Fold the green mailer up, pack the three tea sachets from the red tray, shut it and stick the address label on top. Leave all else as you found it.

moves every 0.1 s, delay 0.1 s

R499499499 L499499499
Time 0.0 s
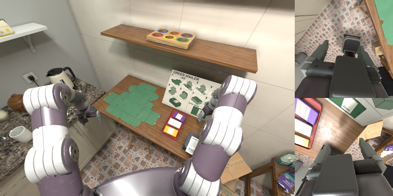C547 R601675366500600501598500520094e574569323 L409670358499600500598501519094e426566309 E489546

E508509
E525530
E542550
E546556
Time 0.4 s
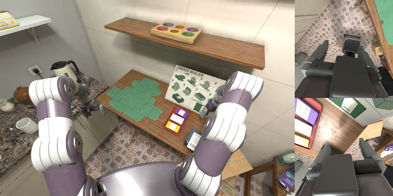C550 R608674362500600500599500515094e579568320 L416669363499600500599501514094e430565314 E492550

E534542
hold
hold
hold
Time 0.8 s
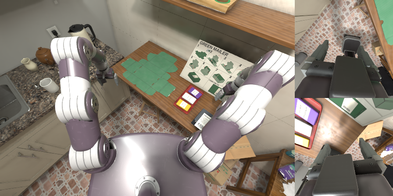C560 R625671348500600500600500501094e590565311 L435666376499600500600501500094e443562325 E500560

hold
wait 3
B502504496
B505511488
B509520479
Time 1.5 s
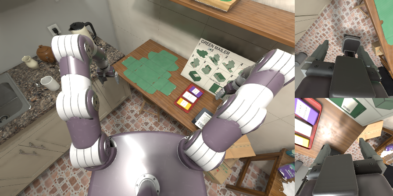C560 R625671347500600500600500501094e590565311 L435666377499600500600501500094e443562326 E500560

B513528471
B517536464
B520542457
B524548451
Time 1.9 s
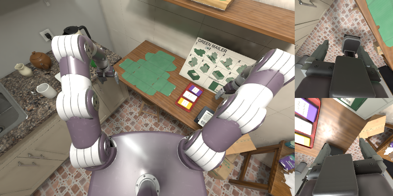C560 R625671348500600500600500501094e590565311 L435666377499600500600501500094e442562326 E500560

B527553445
R500499499 B529557440
B530560437
L499500499 B531562435
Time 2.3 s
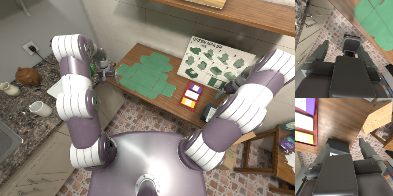C560 R625671348500600500600500501094e590565311 L435666377499600500600501500094e443562326 E500560

B532563434
B533563433
B532563434
B531561436
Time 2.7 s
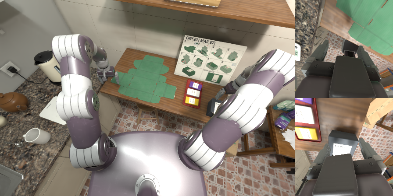C560 R626670347500600501600500501094e591565311 L436666377499600500600501500094e443562326 E500560

B529557440
B527553445
B524548450
B520542456
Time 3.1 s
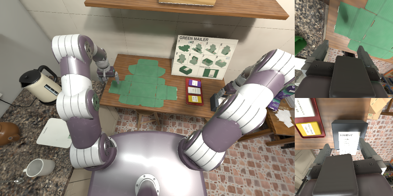C560 R626670347500600500600500501094e592565310 L436666377500600500600500500094e444562325 E500560

B517535463
B513528471
B509520479
B505512488
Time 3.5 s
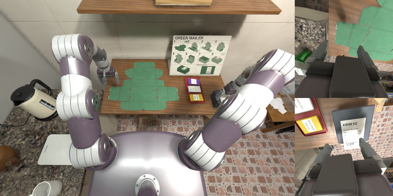C560 R626670347500600500600500501094e592565310 L436666376500600500600500500094e444562325 E500560

hold
hold
hold
hold
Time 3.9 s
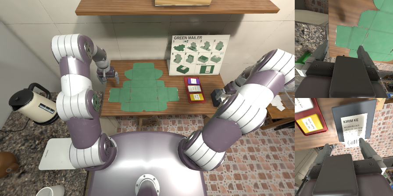C560 R626670347500600500600500501094e591565310 L436666376499600500600501500094e444562325 E500560

hold
hold
hold
hold
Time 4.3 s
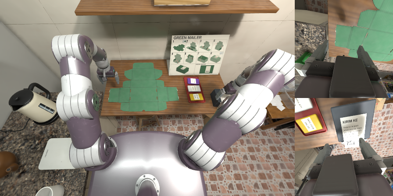C560 R626671347500600500600500501094e591565310 L436666377499600500600501500094e443562325 E500560

hold
R477499509500500500487 L512509513500499500460
R453498519500500500474 L523519527500498500460
R443498524 L519529531500498499460
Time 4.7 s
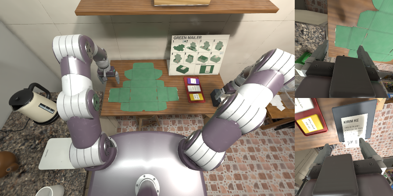C560 R622671349500600501600500501090e589564312 L438667379499600500600501500082e444564328 E500560

R442498525500500500487 L510535527500499499460
R442498523 L505538522501500499460
R443498522500499501487 L504536518501500500485
R444498522 L502522510
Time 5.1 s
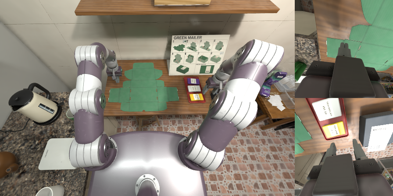C560 R599670359501600500600499501055e576561317 L444681390500600499600500502000e447580336 E500560

R444499523500500500487
R443498523
R443498523501500501487
R443498524
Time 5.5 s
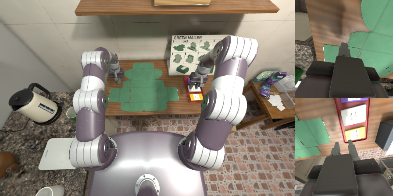C560 R575670369501600499600499501029e562562323 L445687393500600500600500502000e448587338 E500560

R444499524501499501491
R444502525 L500500499
R448507526500500501495
R460518527
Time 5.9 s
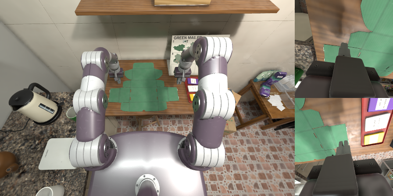C560 R552670380501600500600499502004e549566328 L445687393500600500600500502000e448587339 E500560

R472530526
R484539525
R493539522
R497526513
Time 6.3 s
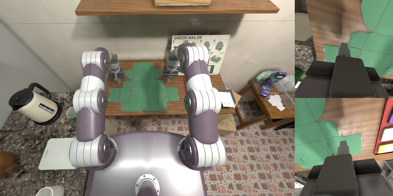C560 R539682391500600499600500502000e542581336 L445687393500600500600500502000e448587338 E500560

hold
L500498498
hold
hold
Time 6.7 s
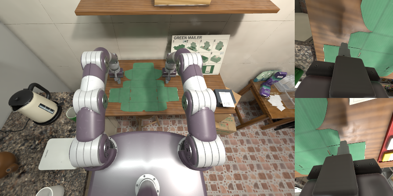C560 R538688394500600500600500502000e541589339 L445687393500600500600500502000e448587338 E500560

hold
hold
R501499499
L500498498
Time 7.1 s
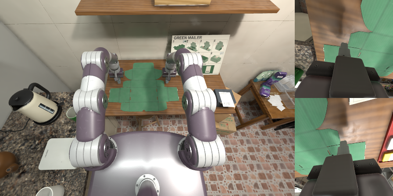C560 R538688394500600500600500502000e541589339 L445687393500600500600500502000e448587338 E500560

hold
hold
hold
R499507499500499500500 L503509499
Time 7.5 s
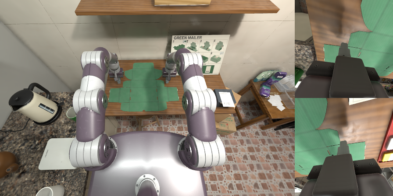C560 R538688394500600500600500502000e541589339 L445687393500600500600500502000e448586338 E500560

R498515500 L504518498500499500500
R498519500 L504521498
R498518499 L502519499
R499515498 L501515499
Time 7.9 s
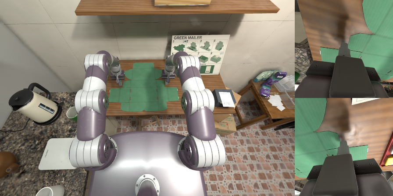C560 R538695395500600500600500503000e541593340 L446694393500600500600500503000e449591339 E500560

R500511499 L500510498
L500505498
R501503499
hold
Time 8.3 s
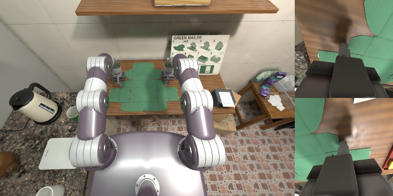C560 R537698396500600500600500503000e541597341 L446697394500600501600500503000e449595341 E500560

hold
R498502499 L506502498
R496501499 L510501498
L510500499
R497501499 L506500499
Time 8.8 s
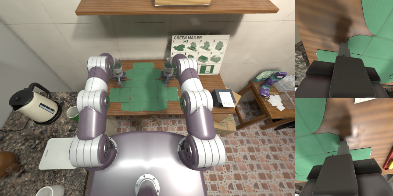C560 R537698395500600500600500502000e541597341 L448697394499600500600501503000e450595341 E500560

L506497499
L505494499
L505491499
L506490499
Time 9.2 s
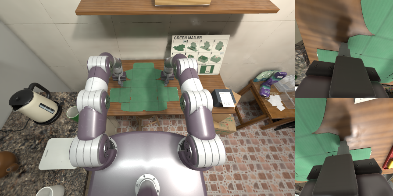C560 R537698395501600500600499502000e540597341 L448696393499600500600501503000e451594341 E500560

L507488499
L508487499501500498500
L511486499
L514487499501500499500
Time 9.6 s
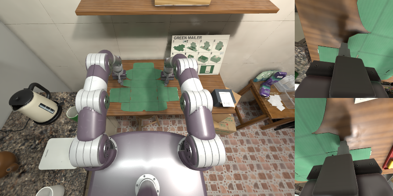C560 R537698395501600500600499502000e540597341 L449691393499600501600501503000e451590340 E500560

R497501499500500501500 L519487500502500499500
L524489500503501499500
L531494500505500499500
L535500500505500499500
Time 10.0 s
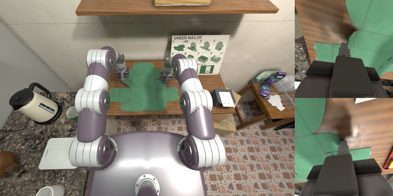C560 R537698396501600500600499502000e540598341 L457686394499600504600501502000e454584338 E500560

L534504501504500499500
R499501499 L532513499
L527521499
L521524500
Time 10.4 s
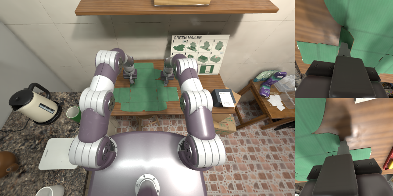C560 R536698395500600500600500502000e540597341 L470689394499600508600501503000e462585337 E500560

R498501499 L512518500
R497501499 L504510499
R495501499
R493500499
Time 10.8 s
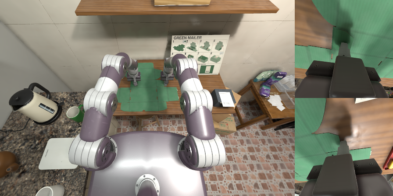C560 R536698395500600500600500502000e540597341 L475695394499600509600500503000e466591339 E500560

R493497499
R493494499
R494491499
R494489499
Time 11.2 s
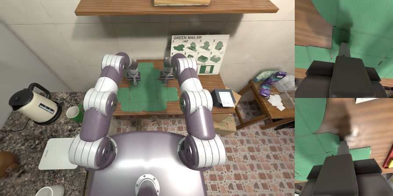C560 R535697395501600500600499502000e539597341 L474695394499600508600501503000e466591339 E500560

R492488498
R491487498
R488487498501500501500
R485487498502500501500
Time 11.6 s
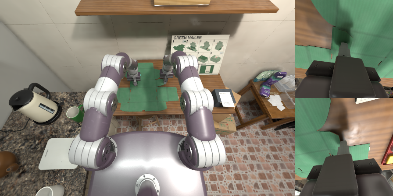C560 R534692395501600500600499502000e538593340 L474695394499600508600501502000e466591339 E500560

R480487498502500501500
R475489498503500502500
R468494498504499502500
R465500498505499501500 L500505499
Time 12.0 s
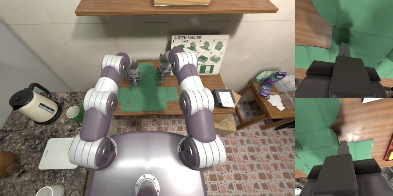C560 R527686395500600504600499502000e535587338 L475695395499600509600501503000e466591339 E500560

R465505499504500501500
R467513498
R473521499
R479524499
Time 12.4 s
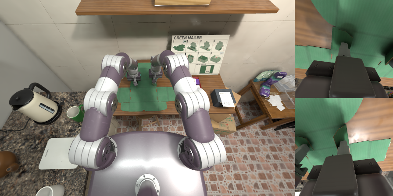C560 R513690395500600508600500502000e527588337 L475695395500600508600500503000e466591339 E500560

R488516499501500500500 L500504499501500500500
R496506499
R500500500
R500500500
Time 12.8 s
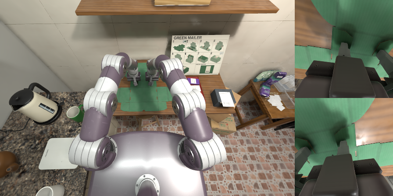C560 R508695395500600509600500502000e524595337 L475695395500600509600500503000e466591339 E500560

R501497500 L500502499
R504485499 L497489498
R510471498 L492473498
R518464493499500500500 L484462495500500500500
R526464486498500500500 L477462488499500500500
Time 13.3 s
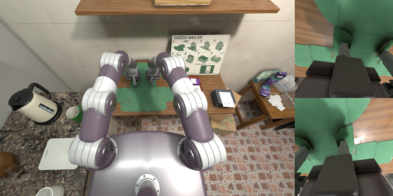C561 R510690393500600509600500502000e525589335 L474690393500600509600500502000e465586336 E500560

R530474469496500500500 L471472470497500500500
R533487453495500500500 L469484452495500500500
R532499443495500500500 L470496441495500500500
R531508440 L471506437496500501500
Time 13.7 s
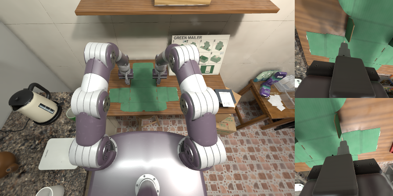C560 R522679382500600505600500502000e532573330 L462679382500600506600499502000e458571331 E500560

R530512439497500499500 L472511436497500501500
R529514441 L474514437
R523523451498500500500e511500502 L479523447498500500500e491496493
R515531464498500500500e505505506 L486531461e489516510
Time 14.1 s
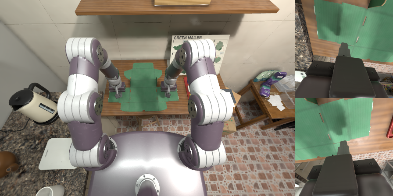C560 R535684358500600502600500503000e538565324 L451683357500600502600500502000e451563325 E500560

R507531481e503521512 L493530480498500500500
R502525494e500521510 L498524492
R500516499e499515508 L500516498
R500509498e499510505 L500510498
